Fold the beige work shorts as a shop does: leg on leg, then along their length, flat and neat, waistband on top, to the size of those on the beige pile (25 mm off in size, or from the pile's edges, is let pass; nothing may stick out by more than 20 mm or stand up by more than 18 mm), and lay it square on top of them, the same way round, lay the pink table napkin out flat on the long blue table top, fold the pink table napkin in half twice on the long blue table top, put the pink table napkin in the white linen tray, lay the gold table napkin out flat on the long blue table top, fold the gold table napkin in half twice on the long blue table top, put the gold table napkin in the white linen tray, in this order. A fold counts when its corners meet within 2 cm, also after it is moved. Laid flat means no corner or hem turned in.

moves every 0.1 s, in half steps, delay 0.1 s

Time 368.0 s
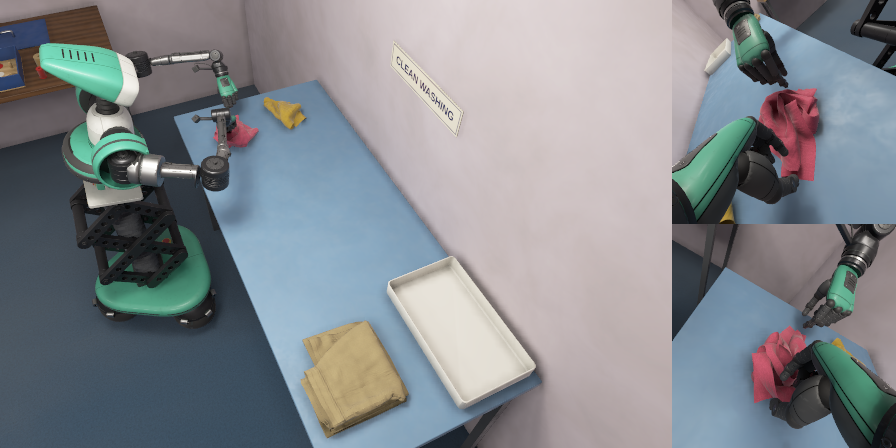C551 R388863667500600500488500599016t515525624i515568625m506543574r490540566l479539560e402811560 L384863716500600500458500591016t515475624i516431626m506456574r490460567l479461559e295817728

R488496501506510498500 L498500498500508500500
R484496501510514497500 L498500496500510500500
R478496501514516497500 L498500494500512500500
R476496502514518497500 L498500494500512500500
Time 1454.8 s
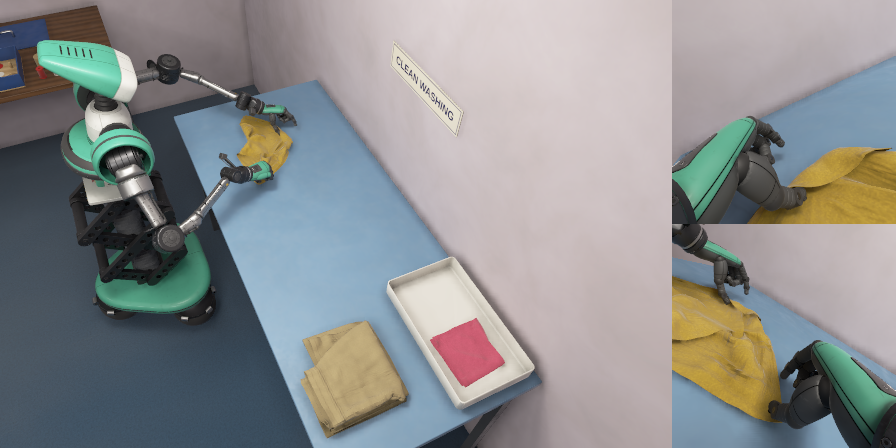C551 R433874619513593535578469554021t515522625i515571625m506543574r490540566l478539559e362849518 L451872693544587480412537469042t518492625i515414626m506457574r490460566l478461559e331813713

L502504500
L502500500500500500500
L500498498
R500502500 L500492496502500498500t499502500
L493484490t498501500
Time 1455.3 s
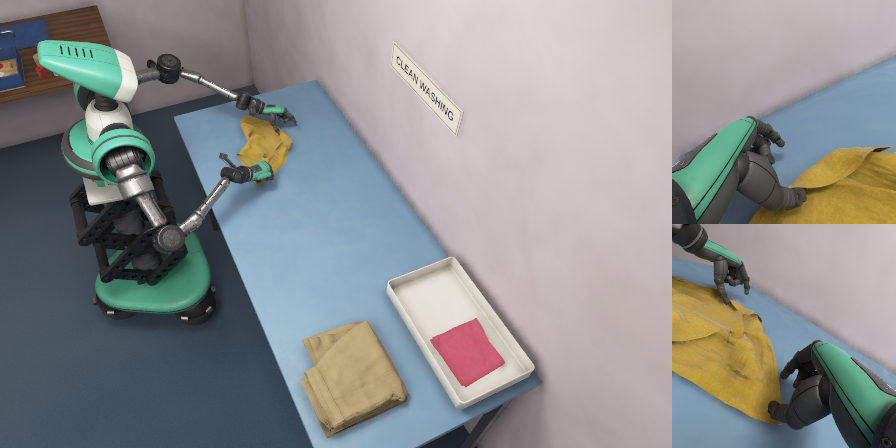C551 R433874619513593535578469554021t515521625i515571625m506543574r490540566l478539559e362849518 L452872693544588480412537469043t517493625i515414626m506457574r490460566l478461559e331812713

Rt499499500 L489476485500498498500t498500500
L486474473502496494500t498498500i500502500
L488476465505494490500t500491500i501509500m501500498r500500498l501500499
L489480459505492488500t499498500i500502500m501500500r500499500l501500501
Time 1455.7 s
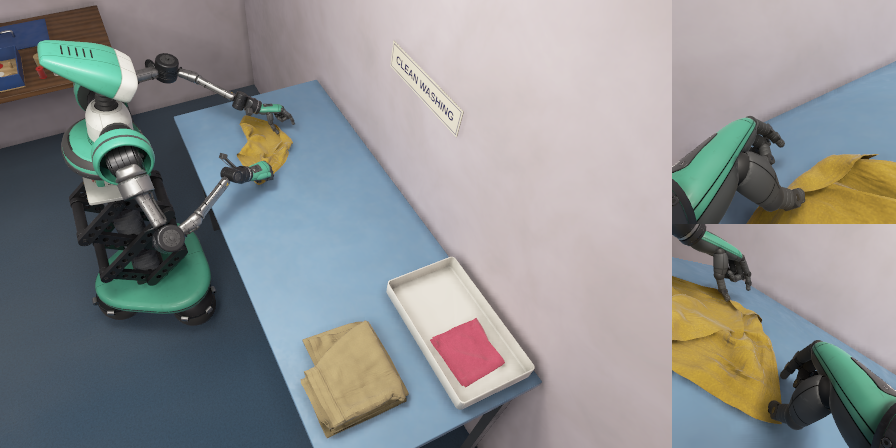C551 R433874619513593535578469554021t515522625i515571625m506543574r490540566l478539559e362849518 L449868689547586482414540468042t515493625i515415626m506457574r490460566l478461559e328813715

L491482454505492488500t500499500i500501500m500500501r500499500
Rt499499499 L491484452505492488500t500491499i501509499m500500499r500500499l500500499
L493486452503492490500t500498500i500503500m500500501r500501500l500501500e505518490
L497490450503492490500t500501500e511516483
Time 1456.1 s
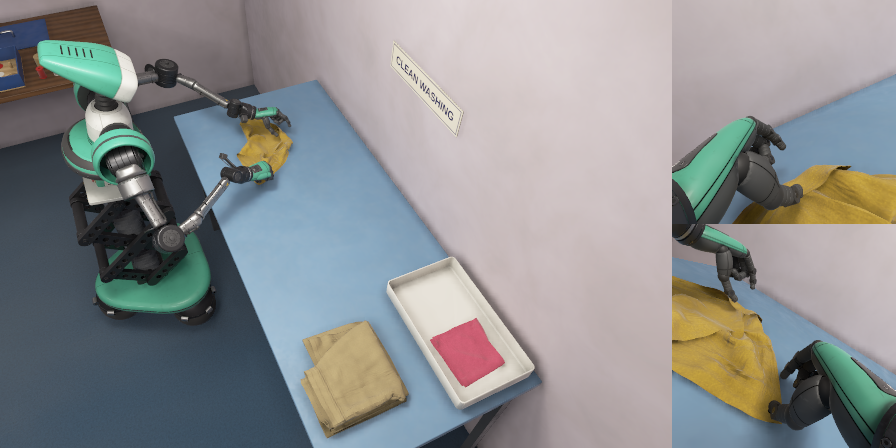C551 R433874619513593535578469554021t515522624i515571625m506543574r490540566l478539559e362849518 L447863680556582488420549464030t515485624i516423625m506457573r490460565l479461559e326819715

L499492450505492488500t500502500r500500501l500500501e515520479
R500502500t500500501 L501496450505494488500
L503502450505496490500
L507506449505496492500t500499500
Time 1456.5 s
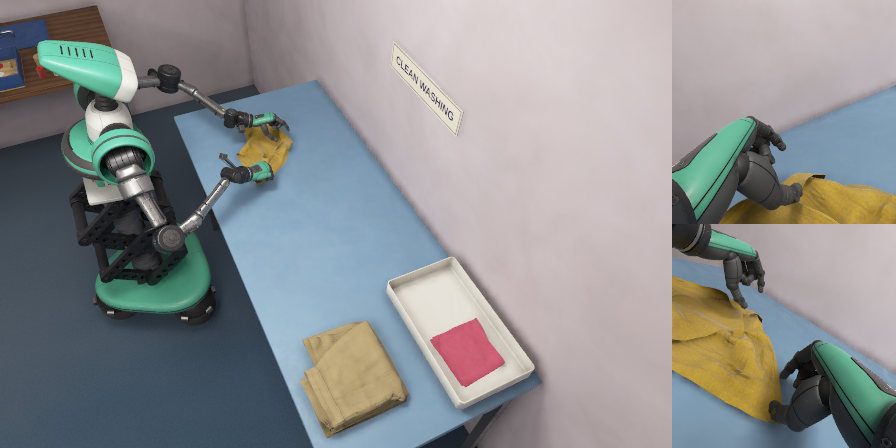C551 R433874619513593535578469554020t515522624i515571625m506543574r490540566l478539559e362849518 L448862670563578494427556462033t515486624i515421626m506457574r490460566l479461560e329823711

L509512453505496492500
L508518467503496492500
L505528486e509514479
L504528500502498498500
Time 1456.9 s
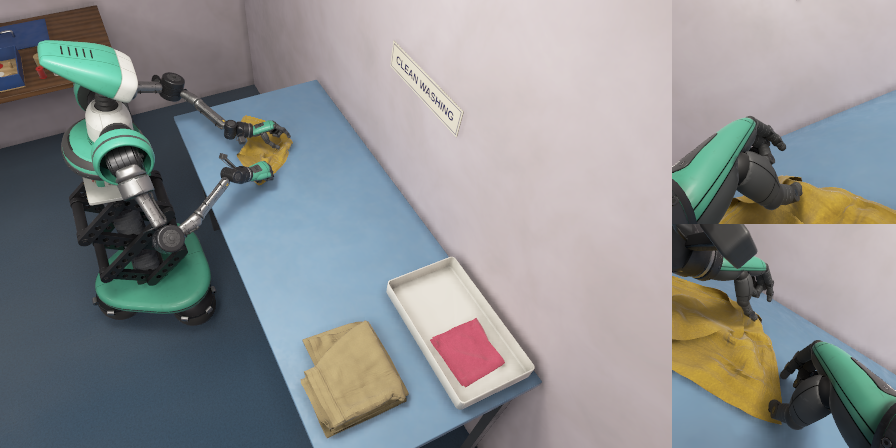C551 R433874619513593535578469554020t515523624i515571625m506543574r490540566l478539559e362849518 L449865661567574498431562462032t515486624i515421626m506457575r490460566l479461560e332828704

L504520504
L504512502
hold
Rt499498501
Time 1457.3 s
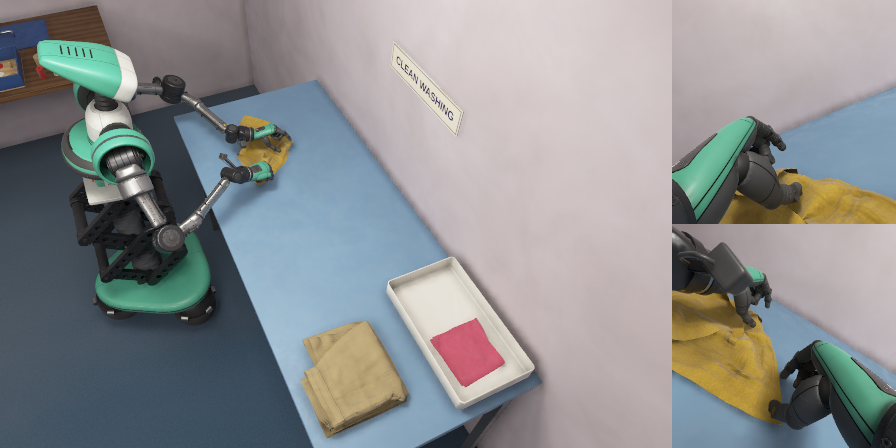C551 R433874619513593535578469554020t515523624i515571625m506543574r490540566l478539559e362848518 L450868662568574499432562462032t515486624i515421626m506457575r490460566l479461560e333830702

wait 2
L500500502
Rt499497500 L502500504
L505500508
R500502500 L507500512
Rt499497500 L507500514498502500500
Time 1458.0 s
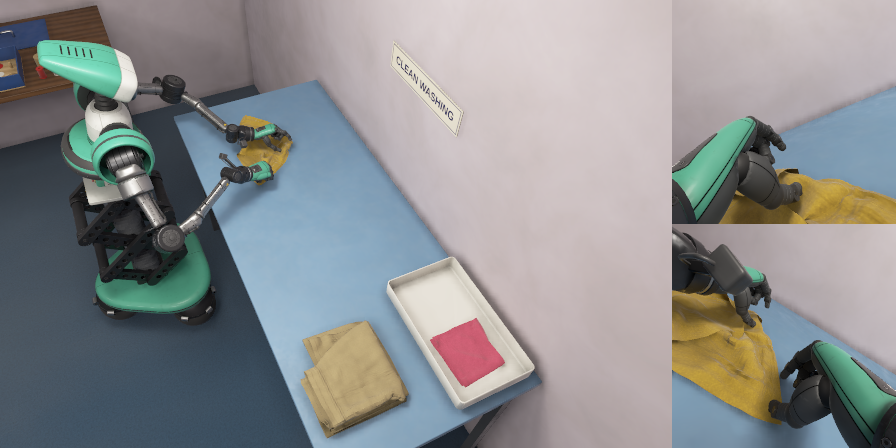C551 R433874619513593535578469554020t515523625i515571625m506543574r490540566l478539559e362848518 L451868663568574499432562462032t515486624i515421626m506457575r490460566l479461560e333830702

L507500516
L509498515
L509498515
L509500513
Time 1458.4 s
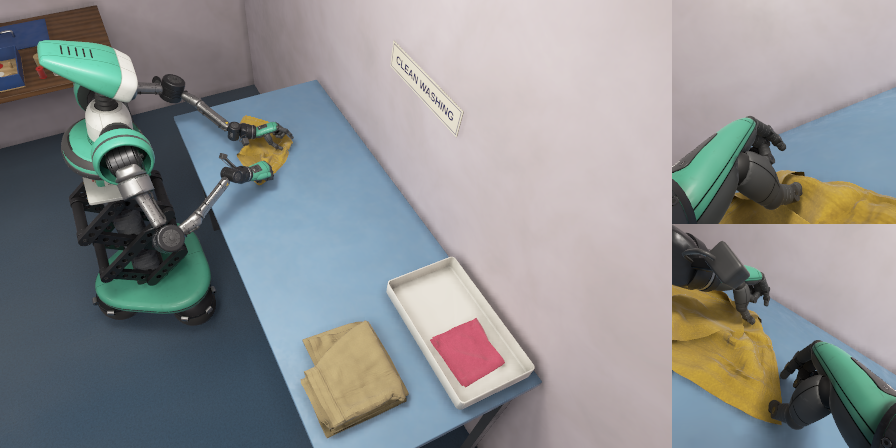C551 R433874619513593535578469554020t515523624i515571625m506543574r490540566l478539559e362848518 L452869666568574498431562462032t515486624i515421626m506457575r490460566l479461560e333829703

L509500515
L511500513
L511500513
L511500513
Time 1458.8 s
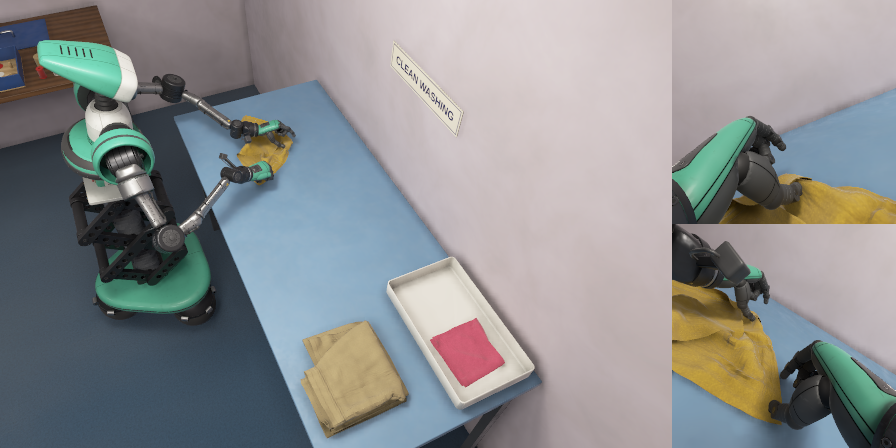C551 R433874619513593535578469554020t515523624i515571625m506543574r490540566l478539559e362848518 L454868669568574498431562462032t515486624i515421626m506457575r490460566l479461560e333829703

L511498513
L511498513
L509500511
L507500508
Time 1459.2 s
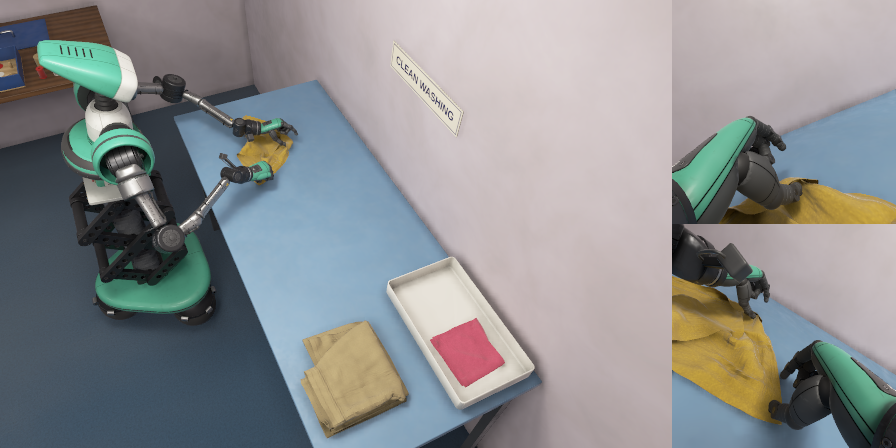C551 R433874619513593535578469554020t515523624i515571625m506543574r490540566l478539559e362848518 L456868671568574498431562462032t515486624i515421626m506457575r490460566l479461560e334829702

Rt500497500 L506500506
Le506492500
hold
hold
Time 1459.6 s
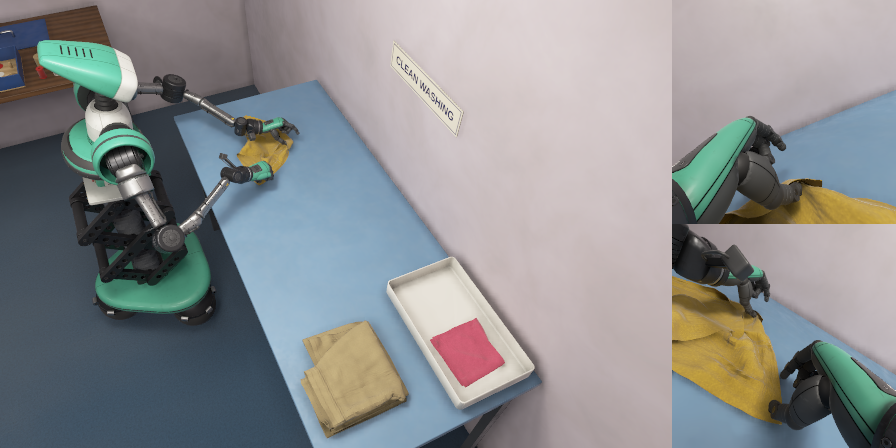C551 R433874619513593535578469554020t515523624i515571625m506543574r490540566l478539559e362849518 L458868673568574498431562462032t515486624i515421626m506457575r490460566l479461560e334828702

Rt499496500
hold
L500500502
L502500504
R500502500 L504500506500500502500
Rt499498501 L507500508
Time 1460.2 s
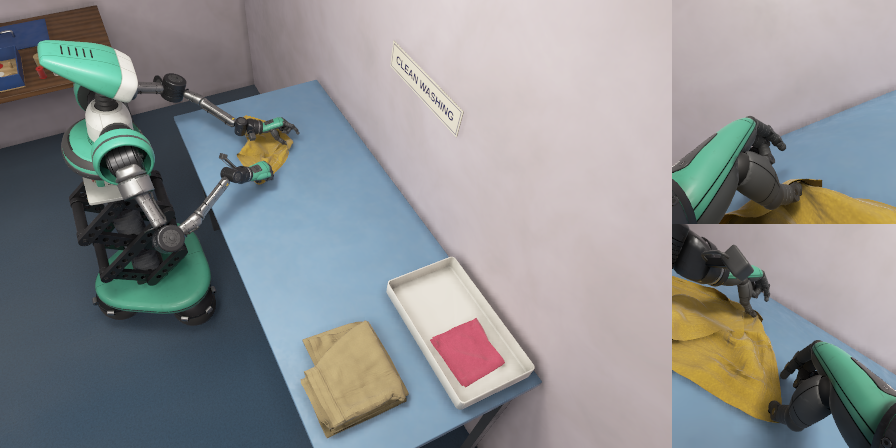C551 R433874619513593535578469554021t515522624i515571625m506543574r490540566l478539559e362849518 L458869673568574498431562462032t515486624i515421626m506457575r490460566l479461560e335828702

L509500509
L509500511
L509500511
L511502511
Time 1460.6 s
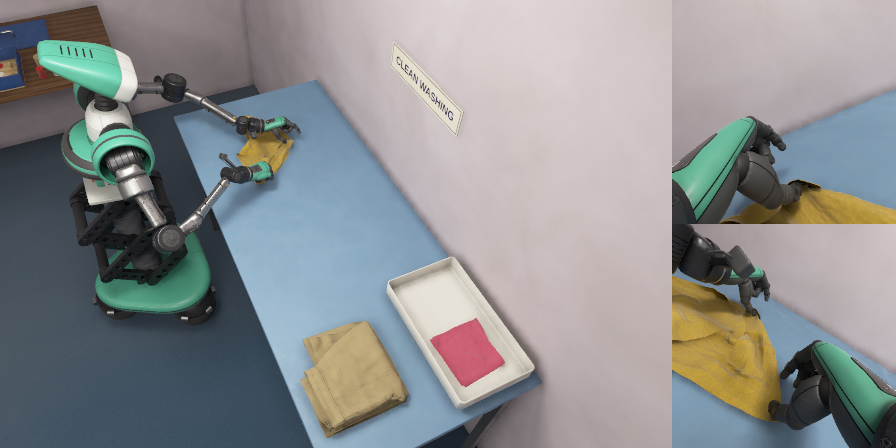C551 R433874619513593535578469554020t515522624i515571625m506543574r490540566l478539559e362849518 L460869675567574498431561462032t515486624i515421626m506457575r490460566l479461560e335827701

L511502511
L509502513
L509500511
L511500511
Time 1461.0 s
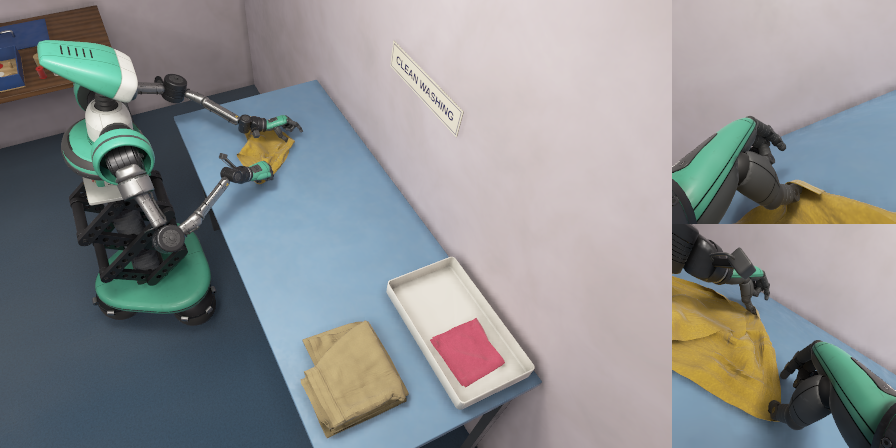C551 R433874619513593535578469554020t515522624i515571625m506543574r490540566l478539559e362849518 L462869678567574498431561462032t515486624i515421626m506457575r490460566l479461560e336827700

L511500509
R500502500 L509502509
L505500508
L504500506
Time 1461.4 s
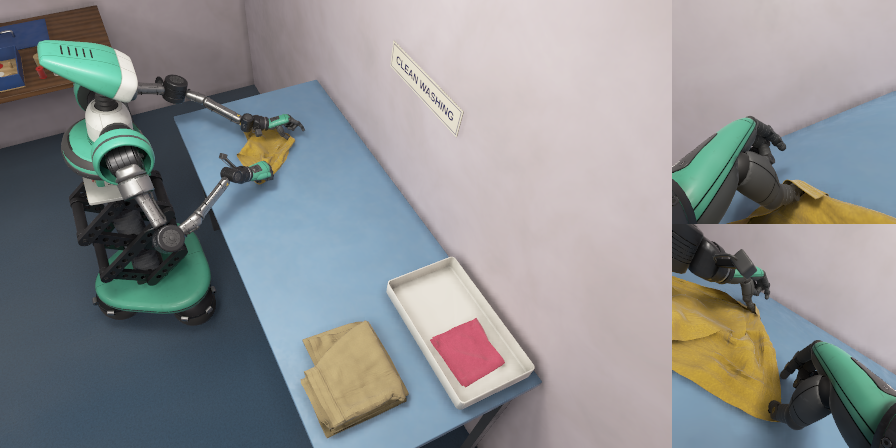C551 R433874619513593535578469554020t515522624i515571625m506543574r490540566l478539559e362849518 L464869680567574498431561462032t515486624i515421626m506457575r490460566l479461560e337827699

hold
hold
hold
hold
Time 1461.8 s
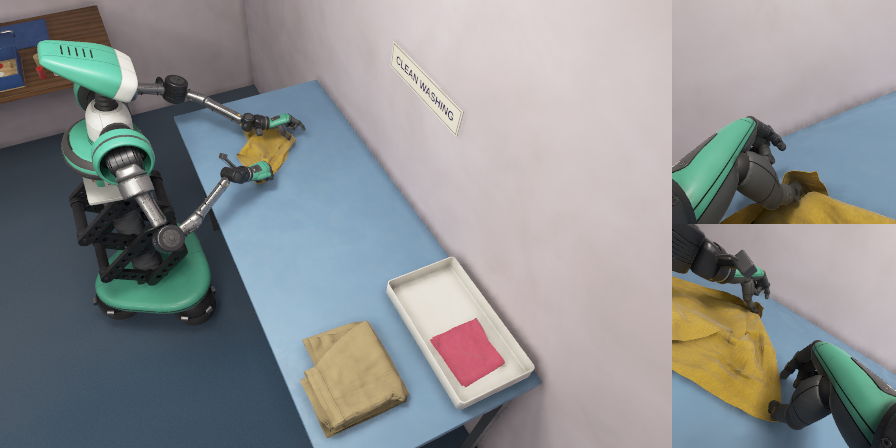C551 R433874619513593535578469554020t515522624i515571625m506543574r490540566l478539559e362849518 L464869680567574498431561462032t515486624i515421626m506457575r490460566l479461560e337827699

hold
Rt499498501
hold
hold
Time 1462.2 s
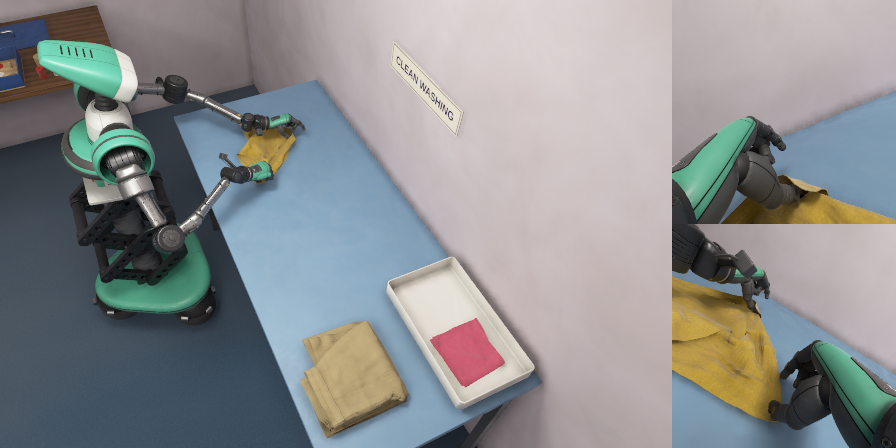C551 R433874619513593535578469554020t515522625i515571625m506543574r490540566l478539559e362849518 L464869680567574498431561462032t515486624i515421626m506457575r490460566l479461560e337827699

hold
R502502500
Rt500498500
hold
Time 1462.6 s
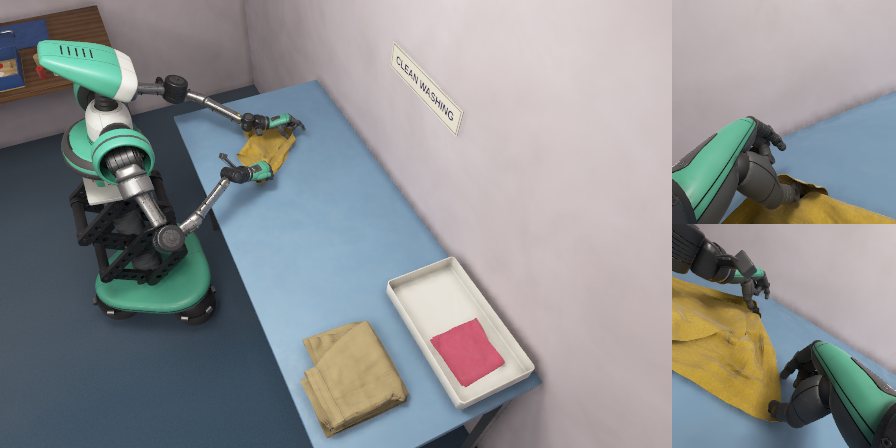C551 R433874619513593535578469554020t515522625i515571625m506543574r490540566l478539559e362848518 L464869680567574498431561462032t515486624i515421626m506457575r490460566l479461560e337827699

Rt499498499
R500502502500500500500
L500498500
R500500500 L502496502
Rt499499500 L504494502
L504492500
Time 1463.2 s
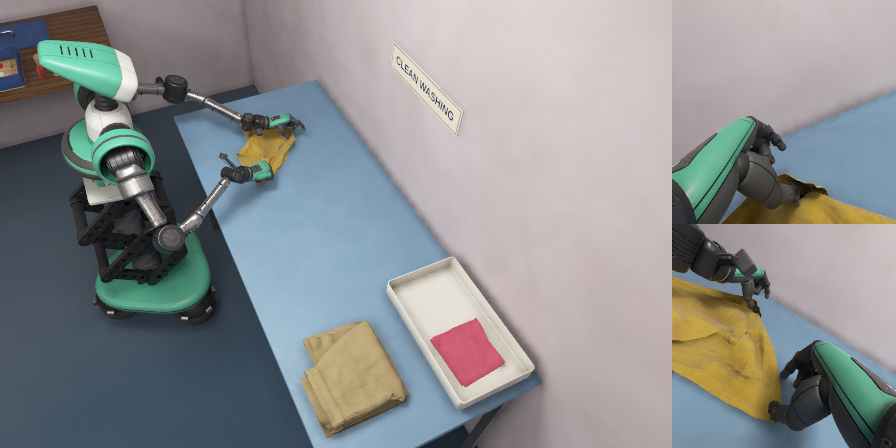C551 R433874619513593534578469554021t515522624i515571625m506543574r490540566l478539559e362849518 L464869680567574498431561462032t515486624i515421626m506457575r490460566l479461560e337827699

R500502500 L504492500
L504490500500498500500
L504490500
Rt499499501 L506492500
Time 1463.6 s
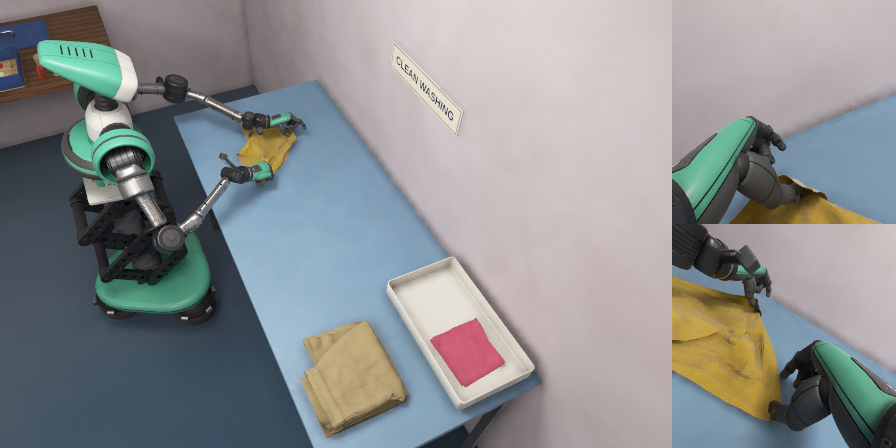C551 R433874619513593535578469554021t515522624i515571625m506543574r490540566l478539559e362849518 L465867681567574498431561462032t515486624i515421626m506457575r490460566l479461560e338826698

L506494500
Rt499499501 L504494500
L502494500
hold
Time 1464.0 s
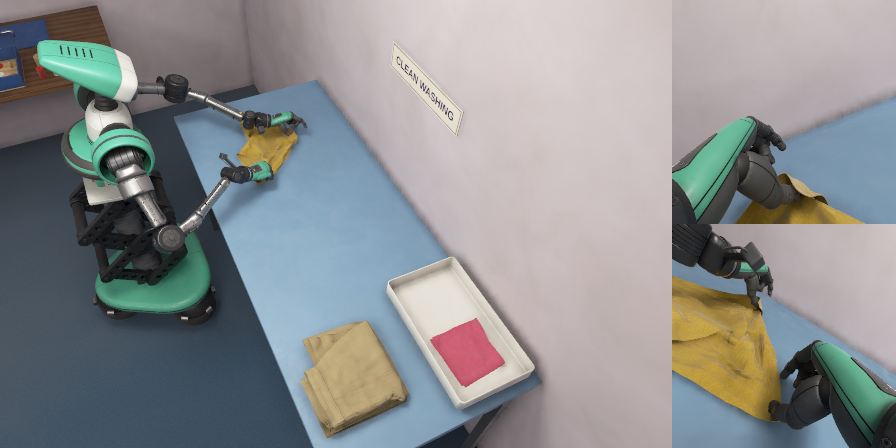C551 R433874619513593535578469554020t515522625i515571625m506543574r490540566l478539559e362849518 L466866681567574498431561462032t515486624i515421626m506457575r490460566l479461560e338826698

hold
hold
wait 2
R500502500 L502500502
L504498502
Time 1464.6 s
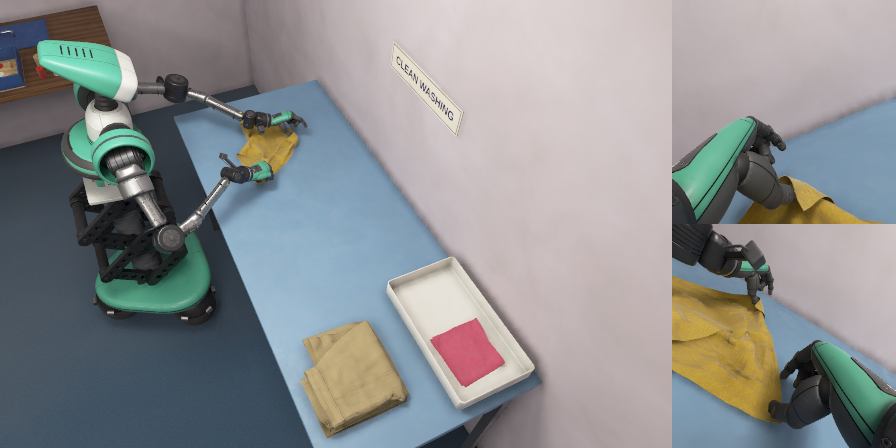C551 R433874619513593535578469554020t515522625i515571625m506543574r490540566l478539559e362849518 L466865681567574498431561462032t515486624i515421626m506457575r490460566l479461560e339825698

L506496504
L506496504
Rt500499499 L506498504
L504498504
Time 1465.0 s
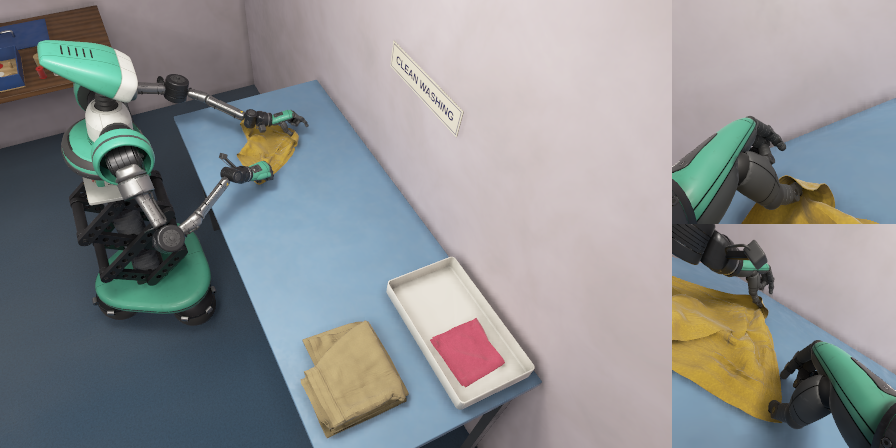C551 R433874619513593535578469554020t515522625i515571625m506543574r490540566l478539559e362848518 L468865681567574498431561462032t515486624i515421626m506457575r490460566l479461560e339825697

L504498504
Rt499499500 L504498504
hold
L500498500
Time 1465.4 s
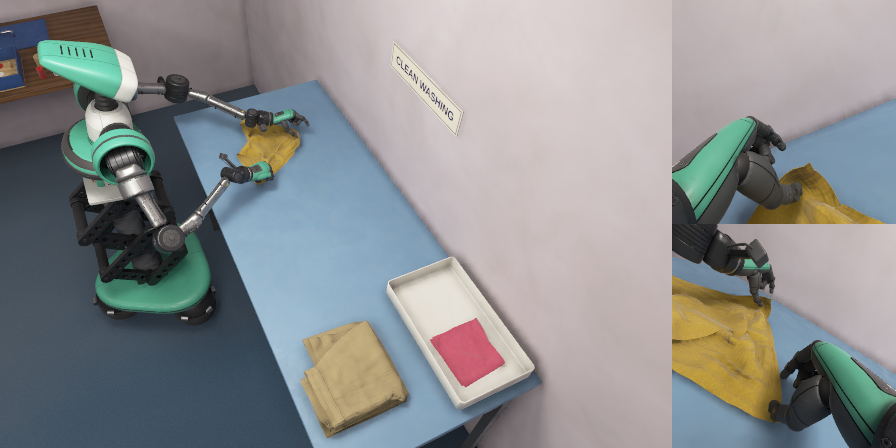C551 R433874619513593535578469554020t515522624i515571625m506543574r490540566l478539559e362849518 L469865682567574498431561462032t515486624i515421626m506457575r490460566l479461560e340825696

Rt499499501
R500502500
hold
hold
L502500500502502500500
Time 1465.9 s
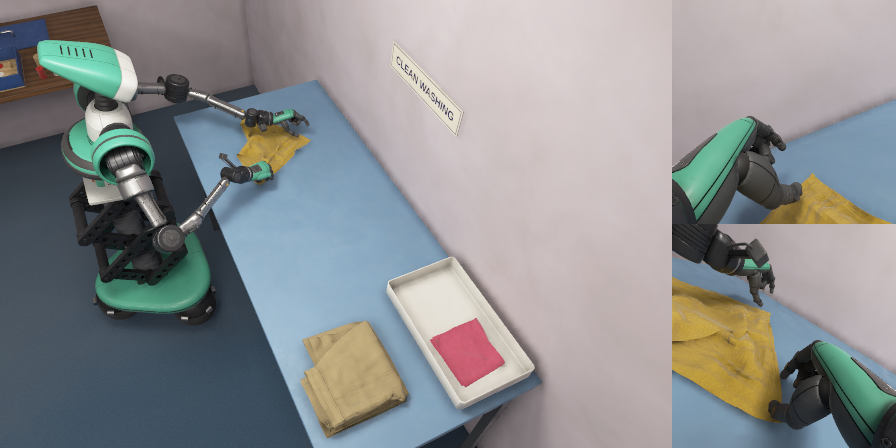C551 R433874619513593535578469554020t515523624i515571625m506543574r490540566l478539559e362849518 L469864682567574498431561462032t515486624i515421626m506457575r490460566l479461560e340825696

Le496516496
L500500500500500500500e490532493
Le487538489
L500500500e489538485
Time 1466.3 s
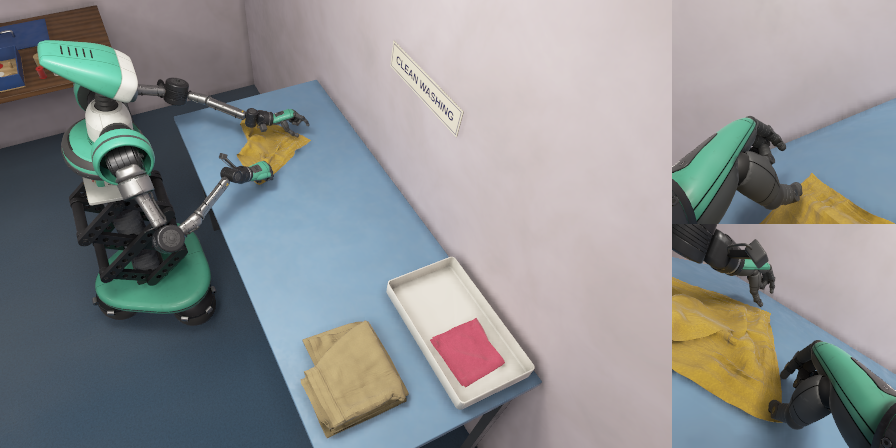C551 R433874619513593535578469554020t515523624i515571625m506543574r490540566l478539559e362849518 L469864682567574498431562462032t515486624i515421626m506457575r490460566l479461560e339828696

Le489538481
L500502500e491536479
R502502502t499498500 L500502500e490534475
Le492532474
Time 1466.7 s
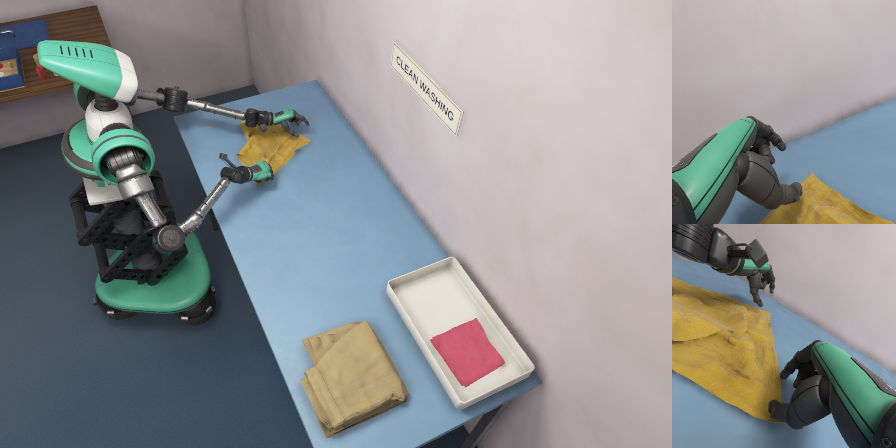C551 R433874619513593535578469554020t515523624i515571625m506543574r490540566l478539559e362849518 L469864682567574498431562462032t515486624i515421626m506457575r490460566l479461560e337835692

R500502500 L498494502500502502500
L494486504498506504500
L488474507497510508500
L480468505497516514500
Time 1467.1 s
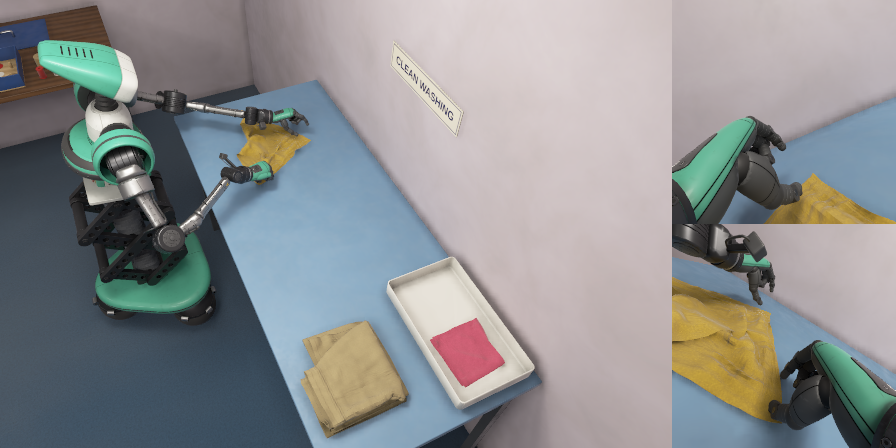C551 R433874619513593535578469554020t515522624i515571625m506543574r490540566l478539559e362849518 L468863683565576496429560464032t515486624i515421626m506457575r490460566l479461560e335838691

L468462502497520518500
L460464499495522520500
L458472495495524522500
L459478493495524522500
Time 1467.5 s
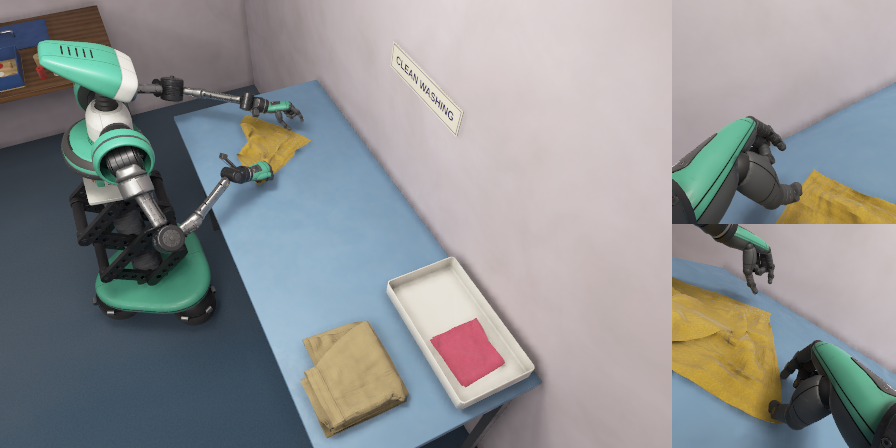C551 R433874619513593535578469554020t515522624i515571625m506543574r490540566l478539559e362849518 L460856682554583486417549473032t515486624i515421626m506457575r490460566l479461560e332830703

L463484492500524524500
L467490492502524524500
L469492490502524524500
L467494490504522524500
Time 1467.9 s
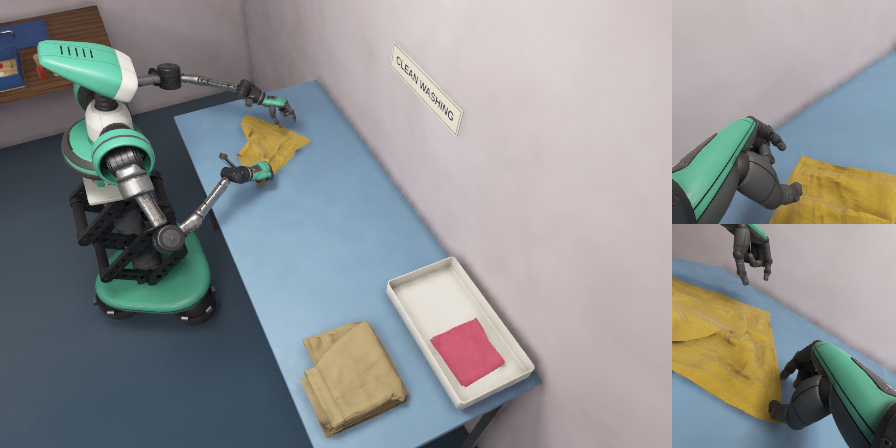C551 R433874619513593535578469554020t515522624i515571625m506543574r490540566l478539559e362849518 L453853681539590479408537487032t515486624i515421626m506457575r490460566l479461560e330820711

L465492488504522524500
Rt500498501 L463494484504524524500
L463494484502524524500
L461496484502522524500
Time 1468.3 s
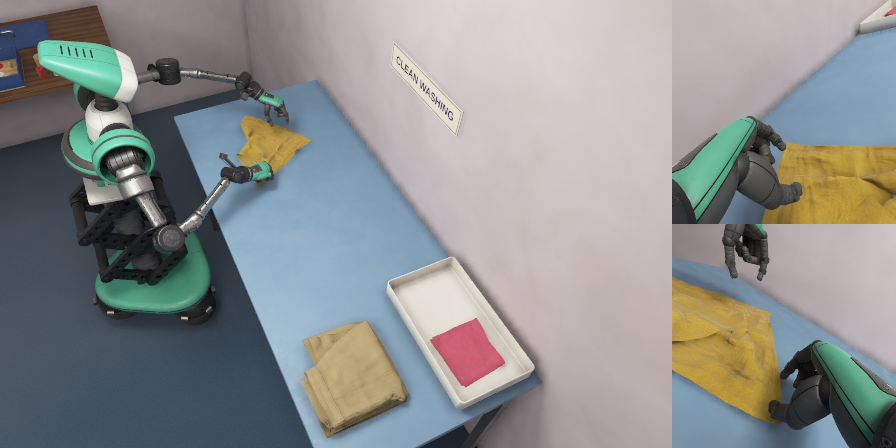C551 R433874619513593535578469554020t515523625i515571625m506543574r490540566l478539559e362849518 L444852678517596476402519505032t515486624i515421626m506457575r490460566l479461560e330815713

L463496482504522524500
L463496482503524522500
L463498482504524524500
L465500482504522524500
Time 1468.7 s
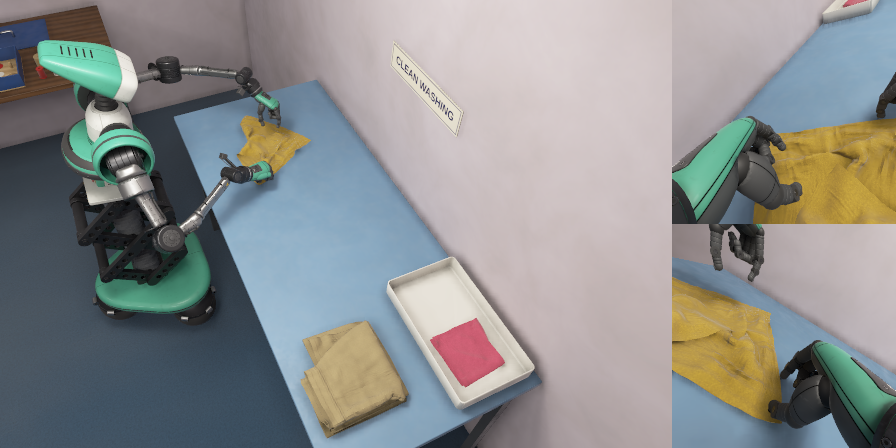C551 R433874619513593535578469554020t515523625i515571625m506543574r490540566l478539559e362849518 L436852675500597477402504520032t515486624i515421626m506457575r490460566l479461560e331813712

Rt499497500 L465500478507522522500
L464500472511524519500
L462504466513524517500
L461506462513524517500e513486487
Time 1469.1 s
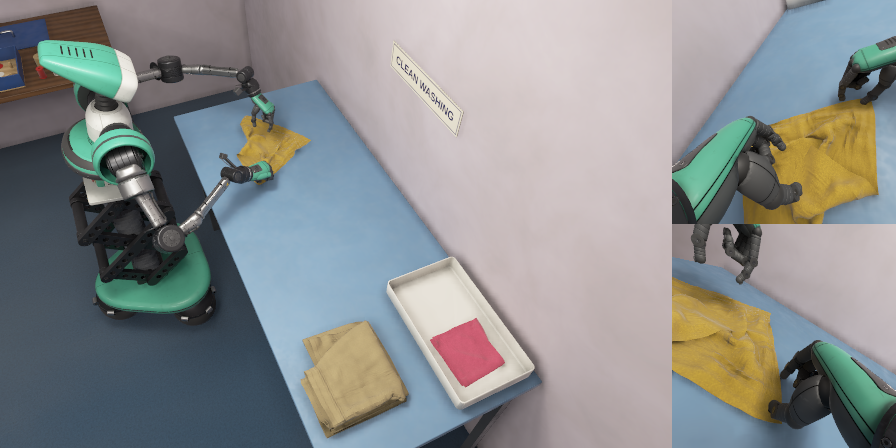C551 R433874619513593535578469554020t515522625i515571625m506543574r490540566l478539559e362849518 L427852669479597486408486537032t515486624i515421626m506457575r490460566l479461560e334811710

R500500500 L461506458513524517500e515484485
R500502500 L463506458515524517500
Rt500498500 L465510458515524517500
L469510458513524517500
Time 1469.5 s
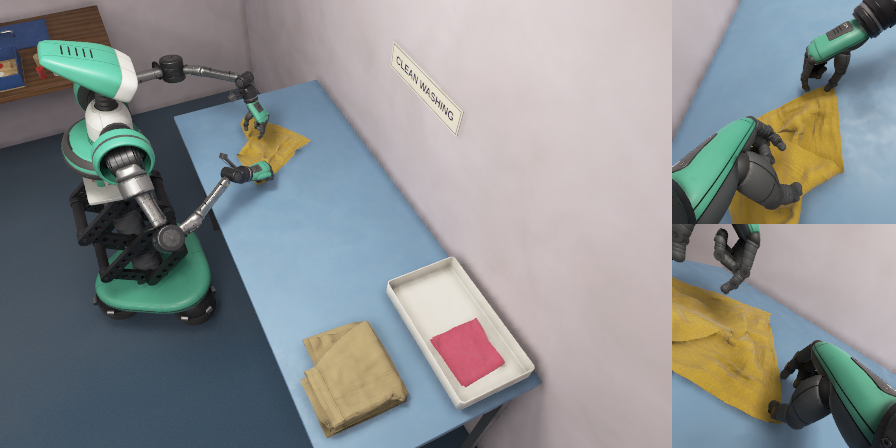C551 R433874619513593535578469554020t515522625i515571625m506543574r490540566l478539559e362848518 L418854662467594501419471550032t515486624i515421626m506457575r490460566l479461560e337808707

L473512462513524517500
L478512467513524517500
Rt499498500 L482516475513522515500
L485522479513522515500
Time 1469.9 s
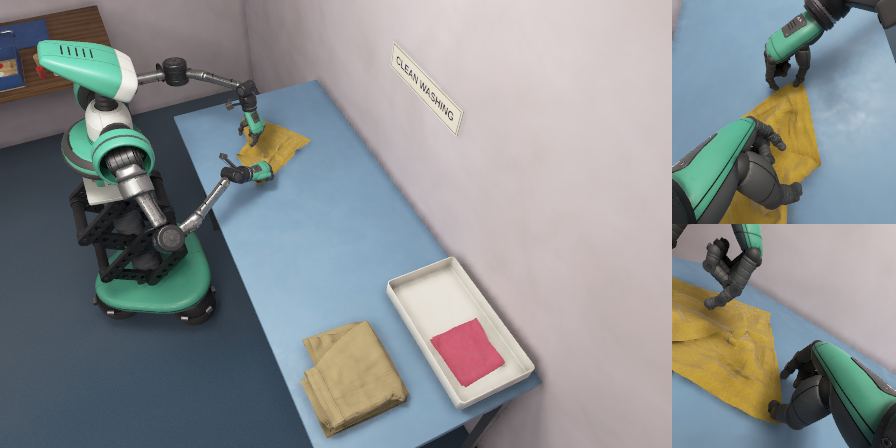C551 R433874619513593535578469554020t515522624i515571625m506543574r490540566l478539559e362849518 L412856655457589516433456560032t515486624i515421626m506457575r490460566l479461560e342807700

L489532483511518511500
L491538487508514507500
L494536494506510506500
L498528496504508504500
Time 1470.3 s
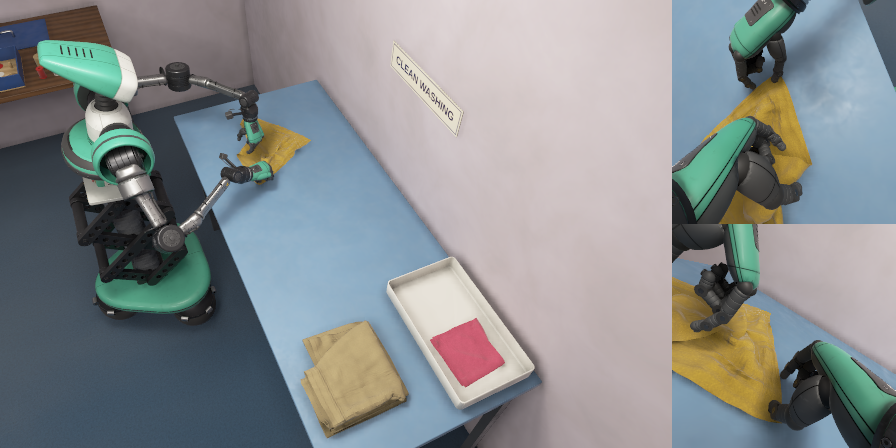C551 R433874619513593535578469554020t515522624i515571625m506543574r490540566l478539559e362849518 L409863652453584528444447564032t515486624i515421626m506457575r490460566l479461560e346808694

L500516498
hold
L500500500500500500500
hold
hold
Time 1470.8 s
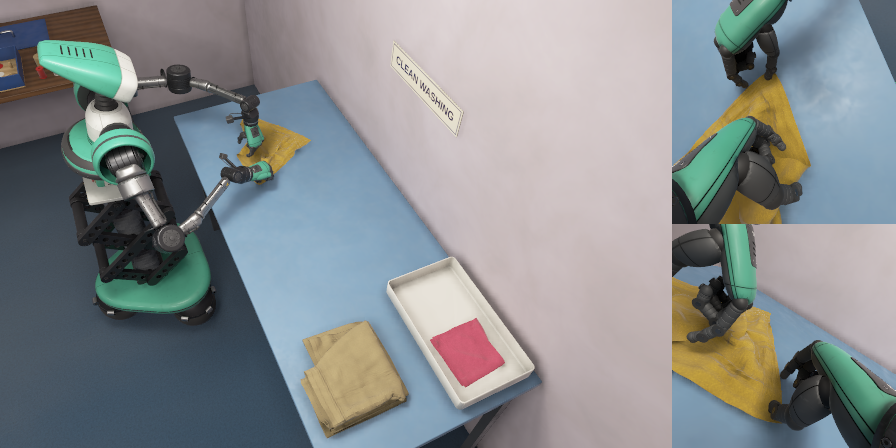C551 R433874619513593535578469554020t515522624i515571625m506543574r490540566l478539559e362849518 L409866652453583531446445564032t515486624i515421626m506457575r490460566l479461560e346810692

hold
L498502498
L494504498
L492508499
L492508499
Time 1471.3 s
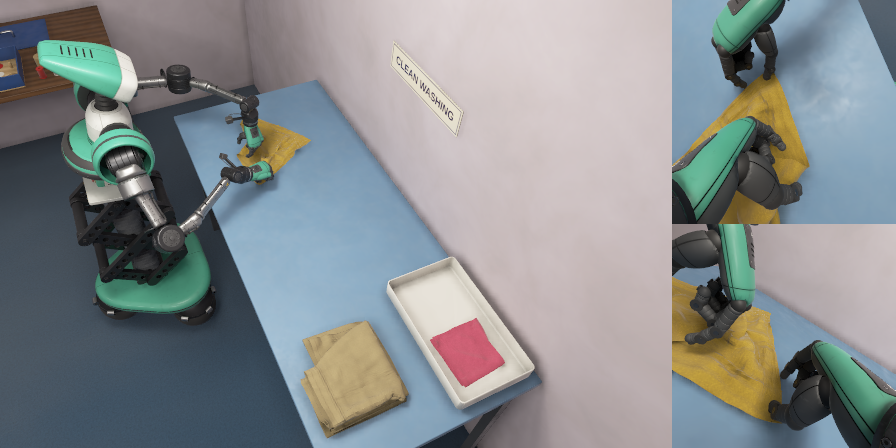C551 R433874619513593535578469554020t515522624i515571625m506543574r490540566l478539559e362849518 L409866652453583531446445564032t515486624i515421626m506457575r490460566l479461560e346810692

L490510497
L490510497e497500508
L490512499e497500508
Rt499498501 L492510503
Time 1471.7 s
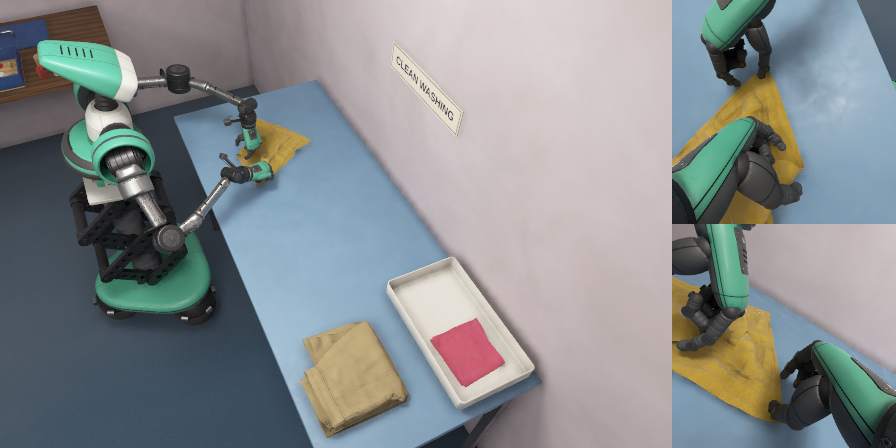C551 R433874619513593535578469554020t515522624i515571625m506543574r490540566l478539559e362849518 L407868651453583531446445564032t515486624i515421626m506457575r490460566l479461560e345811694

L492512505498500502500
L493510508
L493508510
L495504512
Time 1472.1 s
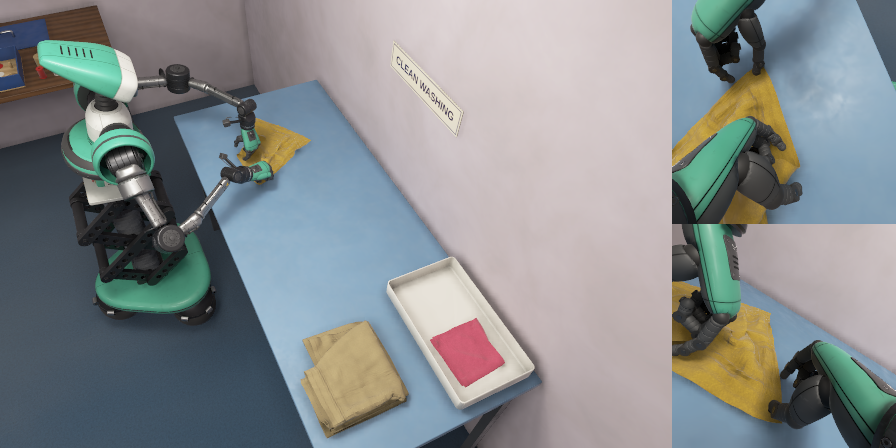C551 R433874619513593535578469554020t515522625i515571625m506543574r490540566l478539559e362849518 L405871652452582530447445565032t515486624i515421626m506457575r490460566l479461560e344812695

L495502514
L495500514
Rt499498500 L495500514
L493500514
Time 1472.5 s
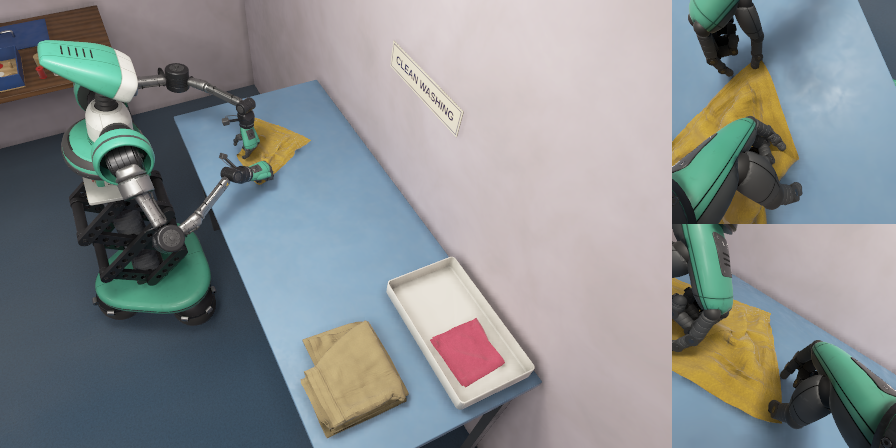C551 R433874619513593535578469554020t515522625i515571625m506543574r490540566l478539559e362849518 L404871655452582530447446565032t515486624i515421626m506457575r490460566l479461560e343812698

L493500514
L495500514
L497498514
L497498514
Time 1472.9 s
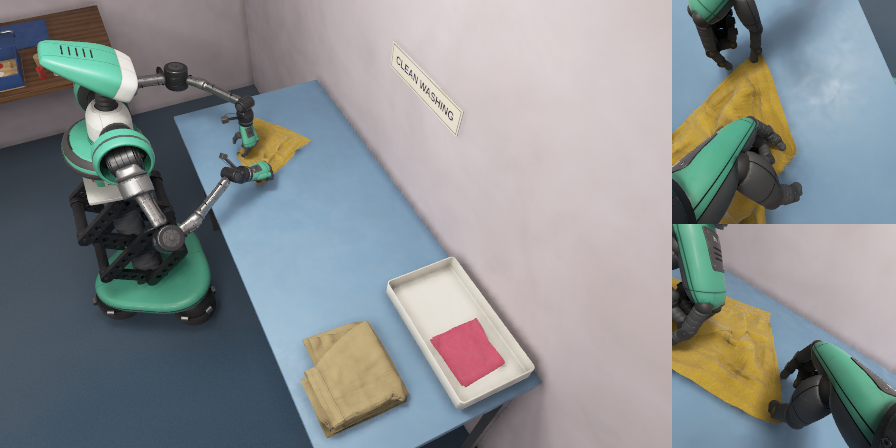C551 R433874619513593535578469554020t515522625i515571625m506543574r490540566l478539559e362849518 L402871658452582530447446565032t515486624i515421626m506457575r490460566l479461560e341813700

L499498516
L501500514
L505500512
L505500508
